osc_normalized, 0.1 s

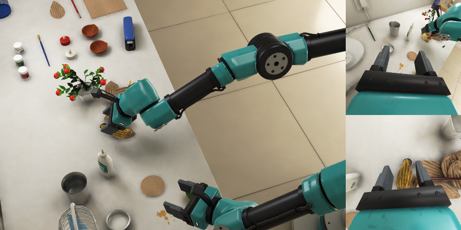R 969 -89 57, 60 -13 -79, -9 -99 10, 55. L 774 270 195, 80 -54 -25, -56 -83 0, 62. Camera 794 889 1331, -2 -61 -79, -100 6 -3

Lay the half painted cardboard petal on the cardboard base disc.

[0.001, 0.000, -0.043, 0.000, 0.000, 0.000, -0.17, 0.000, 0.000, 0.000, 0.000, 0.000, 0.000, -0.31]
